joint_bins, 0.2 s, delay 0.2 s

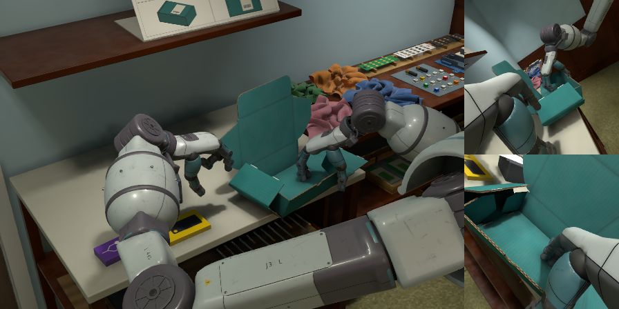R joints 65 32 -41 118 34 -89 30, 673 -75 826, -6 -3 -100, 93 37 -7, 90, tips 22 1 153, 30 113 154, 6 109 154. L joints 81 55 -46 92 117 -70 -62, 724 242 932, 4 -33 -94, -10 94 -33, 48, tips 21 -12 153, 21 -105 155, 8 -54 93. Torso joints 400. Base. Camera -287 881 1732, 70 -48 -52, -57 -82 -2

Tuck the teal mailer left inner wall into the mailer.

129 127 128 126 128 129 127 193 128 128 128 128 128 128 128 130 128 118 127 134 132 137 137 123 114 128 129 128 128 127 128 128 128 128 128 128 128 128
